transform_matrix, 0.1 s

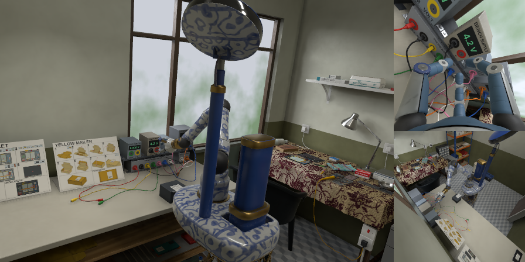R 679 -89 194, 91 1 -42, 21 -87 44, 30, tips 0 -23 147, 20 11 147, -20 12 147. Base. Camera -876 897 818, 75 -61 -26, -61 -79 9
matrix: 0.359 0.211 0.909 0.679 0.491 -0.871 0.008 -0.089 0.794 0.443 -0.416 0.194; gripper: 0.030; thumb: 0.000 -0.023 0.147; index: 0.020 0.011 0.147; middle: -0.020 0.012 0.147
base: 0.000 0.000 0.000

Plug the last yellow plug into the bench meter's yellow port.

matrix: 0.359 0.211 0.909 0.678 0.491 -0.871 0.008 -0.089 0.794 0.444 -0.416 0.194
base: 0.000 0.052 0.000
